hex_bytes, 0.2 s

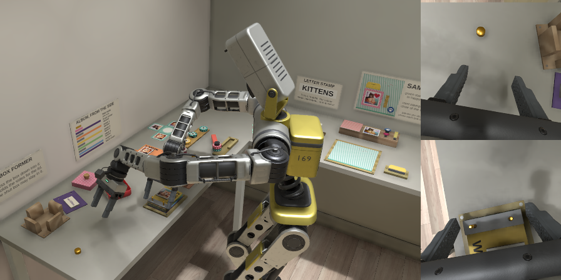R -179 964 1175, -26 86 -43, -86 -1 51, 99. L -362 904 1052, -41 83 -39, -69 0 73, 66. Base. Camera 1007, 1 50 86, 100 -3 0

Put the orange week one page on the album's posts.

82C8007B58008008001A3800800800800800800663800800800
